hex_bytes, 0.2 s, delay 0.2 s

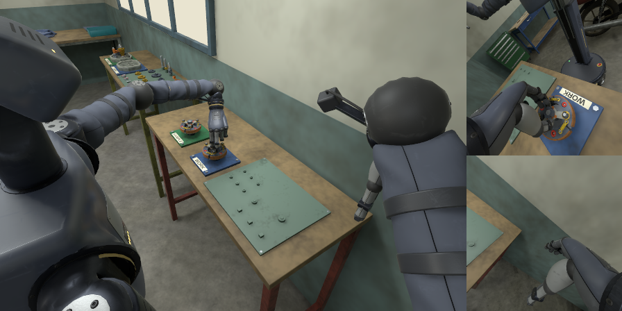R 249 317 304, 0 100 0, 83 0 56, 96, tips 15 -12 123, 21 106 124, 4 106 125, -13 107 122, -28 104 102. L -79 589 879, -1 100 -2, -10 2 99, 30, tips 15 -24 124, 24 -69 126, 6 -69 125, -10 -40 66, -21 -39 60. Base. Camera 672, 0 60 80, 100 0 0

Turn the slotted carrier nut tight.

8008008008008008000008008008008008008008008008008008008008008008007FB80F8057FD7E02B8AE8800800800800800800800800800800800800800800800800800800
